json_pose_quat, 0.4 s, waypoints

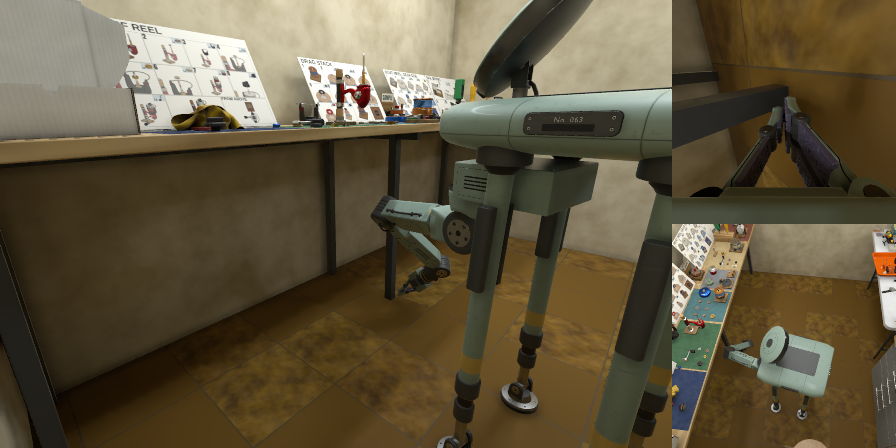R 703 -275 63, 70 13 -71, -70 -12 -71, 1. Base. Camera -223 732 802, 78 -55 -30, -58 -81 -2
{"arm": {"position": [0.703, -0.275, 0.063], "rotation": [0.295, -0.709, 0.593, -0.245], "gripper": 0.001}, "base": [0.000, 0.000, 0.000]}

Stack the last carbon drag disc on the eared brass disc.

{"arm": {"position": [0.585, -0.330, 0.137], "gripper": 0.000}}
